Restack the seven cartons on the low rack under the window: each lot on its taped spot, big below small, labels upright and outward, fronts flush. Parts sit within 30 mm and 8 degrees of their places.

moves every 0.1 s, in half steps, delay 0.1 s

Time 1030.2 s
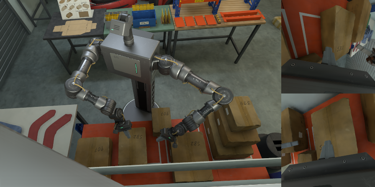C557 R463783343531584456405531493000e388698393 L510790338433574491426436521000e603708374

L498498502 B499500430
L500500502 B499500437
B499500448
B500500462
R502500500 L504500500 B499500480
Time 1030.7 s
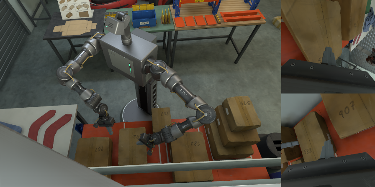C557 R432783350521584450407532515000e371698416 L477790334433574507433436538000e576707347

R504500498 B495500499
L508500501 B484500518
R510496501 B470499534
L512496505 B456498545
R511492509 L509494509 B446498555
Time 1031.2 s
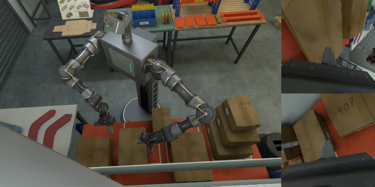C557 R442784354523584451406533512000e382698418 L488791340433574504431436535000e591707362

L505494508 B440497563
B438497568
L498498502500498500500 B441497566
L498500500 B448498557
R496502498 B459499546
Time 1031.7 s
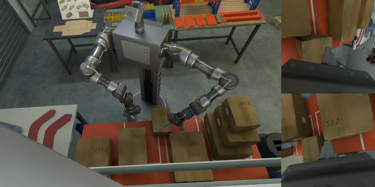C557 R485783374532584456406532491000e408698422 L533790370433574489426436520000e624707407

B473500530
L491502493 B488500514
R489506491
hold
hold
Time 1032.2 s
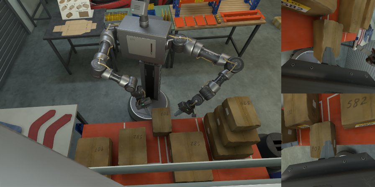C557 R501783385536584459407532483000e421698426 L549790386435574483424436512000e637707431

hold
hold
hold
L496500498
hold
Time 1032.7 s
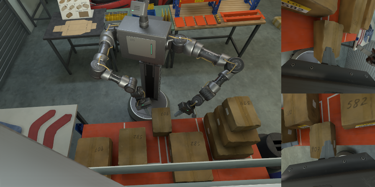C557 R502783385537584460407532482000e421698425 L550790386435574482424436512000e638707432

hold
hold
R502514502 L502506504
R500534502 L500516502
R500560502 L500532502
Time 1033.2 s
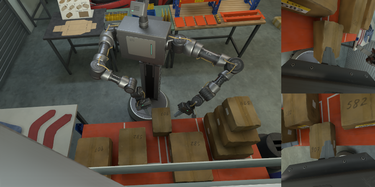C557 R502784385537584460407532482000e421698425 L549790386435574482424436512000e637707431

R502574502 L500544502
R504580502 L500556504
R504576502 L500562502
R502568502 L500564502
R504562500 L496562502
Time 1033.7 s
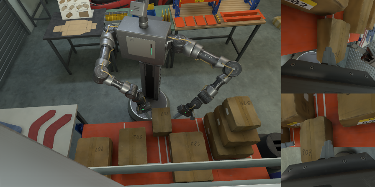C557 R502803385537584460407532482000e424714426 L549803386435574483424436512000e634713427

R510546499 L488546501
R518530501e526520502 L480530498
R524512502 L478512498
R522502504 L482502499
R520494504 L486494499
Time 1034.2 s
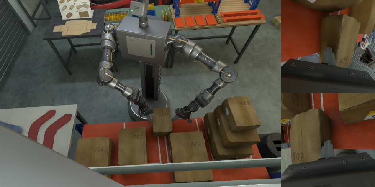C557 R505811385537584460407532482000e428719427 L546812386435574483424436512000e630717423

R522486504 L482486499
R522466504 L482466499
R520446504 L482444499
R518440505 L482438501
R517448507 L482448503
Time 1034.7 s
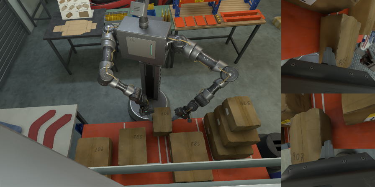C557 R506807385534585460406530483000e429716426 L546808386436575482423437511000e631715424

R518466505 L482466501
R518482503
hold
hold
L484492503
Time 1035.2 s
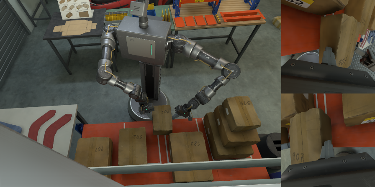C557 R506801385534585460406530483000e428712425 L546802386437575482423437511000e633713426

R517492511 L483492509
R514492525 L482492523
R508494545 L477494540
R494494568 L463494565e502504504
R473494582e453494504 L443492578e495508494
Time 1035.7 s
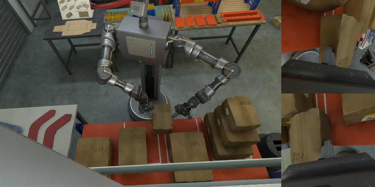C557 R505801388534585460406530483000e427711425 L545802389437575482423437511000e634713427

R445492578 L416492575
R423494560 L393492559
R407496532 L377494534
R401496514500496494500 L370492513
R398494502e387488537 L369492501e403538414
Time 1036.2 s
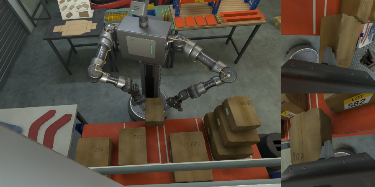C557 R488801404534585459406530483000e409710428 L529802404437575482423438511000e628718420

R398492500 L370492499e393532415
R398492498 L370492497
R398492498 L368490497
R398494496 L370490495
R398494496 L370490495
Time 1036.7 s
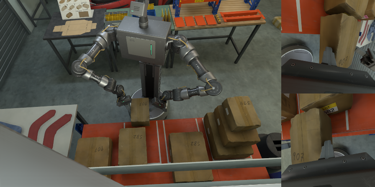C557 R460801403535585460406530482000e383707439 L500802404437575482423437511000e603726402

R398494496e420488564 L370492495e371512453
R400492496e422500570 L370492495e369506461
R400492496e426504574 L370490497
R400494496 L370490495
R400494496 L370490497
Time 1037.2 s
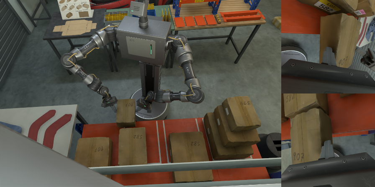C557 R432801401535585460406530483000e362706456 L472802403436575483423437511000e573728391

R400494494 L370490495
R400492494 L370490495
R400492492 L370490493e381498510
R403494486e474508544 L372490489
R406498472e486512527 L375492478
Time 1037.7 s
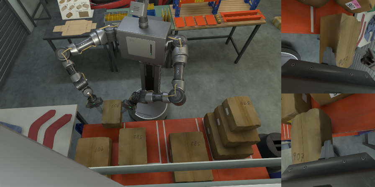C557 R400801400535585460406530483000e350705473 L440802401437575483423438511000e539729392

R420504453e504510494 L387498459
R439504437e519512467 L407500440500498506500
R470506427e532514450 L437500431
R498506432e536518447 L463500435
R515504445 L480498450
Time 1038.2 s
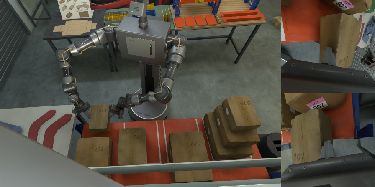C557 R381803387535585460406531483000e354708466 L421805389437575482423437510000e523729396

R519510463498496496500 L487506465
R518524475 L490518477
R515534483 L491532483
R513534491 L495530494
R510522495 L494518498
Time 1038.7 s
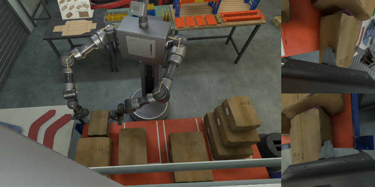C557 R380808380535585460407531482000e359713461 L421810381436575482423437510000e522732398

L494504501
L494500501
hold
hold
R500500500 L502500500
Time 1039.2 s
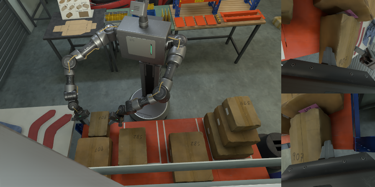C557 R380811379536584460407531482000e360716460 L421812381435574482424436511000e523734398

R492498501 L510498501
R488488501 L514488501
R490472499 L514472499
R502450498500502500500 L519450494500502498500
R518436496500506500500 L527436488500504496500
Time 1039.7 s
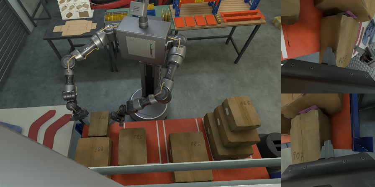C557 R378809379537584460407532481000e360715460 L423810381435574482424436511000e526733397

R545440492500514500500 L548434472499508492500
R567452485500520500500 L572446460499510488500
R582464483500524500500 L589454447499512486500
R588468479500526500500 L595460444499514484500e560436475
R592470479500528500500 L599462442499514484500e558436479
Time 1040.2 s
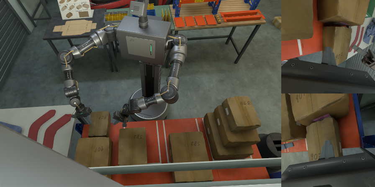C557 R392796376531584455405532495000e358706460 L438795372440579486420443517000e539717389

R592472479500528500500 L599466444499514484500e552440482
R592478481500528500500e540490455 L599470442499514484500
R592482481500528500500 L599476442499514484500
R588486483500528500500 L595482444499512484500
R580490484500524500500 L586490449499512486500
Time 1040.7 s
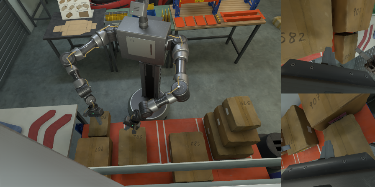C557 R414790371519584449407532518000e368704450 L462788357450586491416454528000e552704386

R563494487500520500500 L568494459499510488500
R541498491500514500500 L546496474499506492500
R520500496 L523498488
L506500497500502498500
hold
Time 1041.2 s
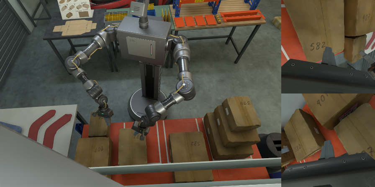C557 R426789368512584447410532530000e375705444 L475786350456589494414460533000e555701385

hold
hold
B500500505
B500500519
R502498500 L502498500 B500500538
